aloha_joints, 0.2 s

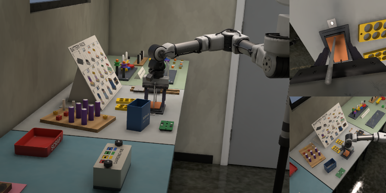R joints 76 96 -97 104 -86 82 -55, 695 -201 30, 1 1 -100, 99 -12 0, 62. Torso joints 588. Base. Camera 729 1499 548, 1 -96 -28, -100 -2 4
[1.323, 1.669, -1.685, 1.821, -1.499, 1.428, -0.962, 0.57, 0.588, 0.000, 0.000, 0.000]

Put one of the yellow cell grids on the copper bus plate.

[1.328, 1.694, -1.655, 1.824, -1.468, 1.451, -0.965, 0.57, 0.588, 0.000, 0.000, 0.000]
